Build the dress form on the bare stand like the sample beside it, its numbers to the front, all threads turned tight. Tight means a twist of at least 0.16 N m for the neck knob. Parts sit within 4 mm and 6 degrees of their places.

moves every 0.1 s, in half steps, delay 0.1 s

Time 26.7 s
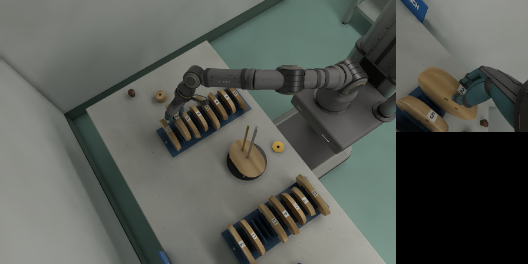C569 R464776372500600500416500446013t513526604i518552605m504552605e562721378

R502418500
R502448502
R500476500
hold
hold
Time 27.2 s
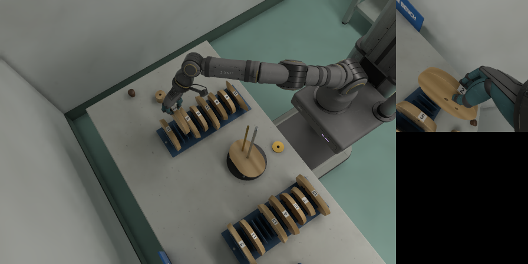C569 R465760372500600500416500446013t513526604i518552605m504552605e563718380

hold
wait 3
R502500500
hold
R502498500
hold
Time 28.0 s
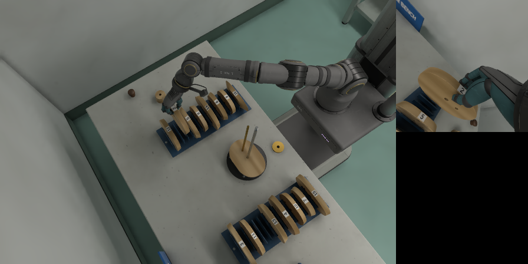C569 R465761372500600500416500446013t513526604i518552605m504552605e563718380

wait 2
B496500500
B484500500
B468500500
B453500500
B446500500
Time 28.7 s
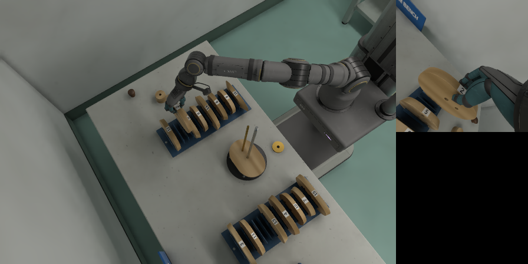C569 R469761375500600500416500446013t513526604i518552605m504552605e568718383

B445500501
B452500501
B465500500
B482500500
hold
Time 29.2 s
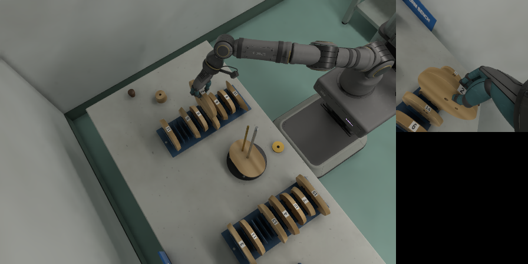C569 R492760389500600500416500446013t513526604i518551605m504552605e589718397

hold
Rt503517495m499494498
hold
hold
hold
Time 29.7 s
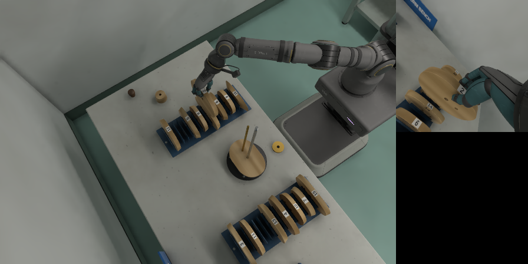C569 R492760389500600500416500446013t514526605i518552605m503552605e590718397

R510484499492500511500
R520472501485500522500
R532460501479500531500
R536460501479500535500
R538458499477500535500
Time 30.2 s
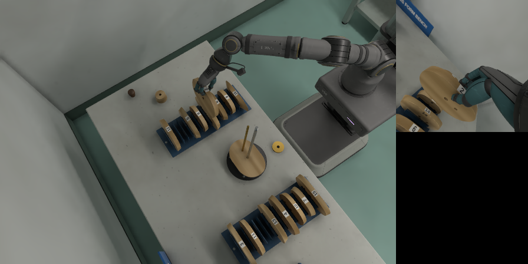C569 R494756389489599492417486446013t515526605i518552605m503552605e597708395

R538458499477500535500t501517494
R536458501477500535500
R536460501477502537500
R536460499477502537500
R537460497477500537500
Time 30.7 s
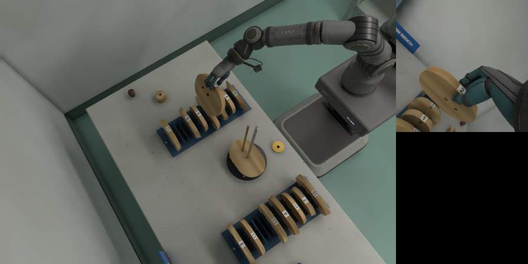C569 R502747388461589475425453452013t514526605i518552605m503552605e611694400

R535458493477498537500
R536460489477500537500
R539458483477500537500
R542458478477500537500
R544458472477500537500t500517494
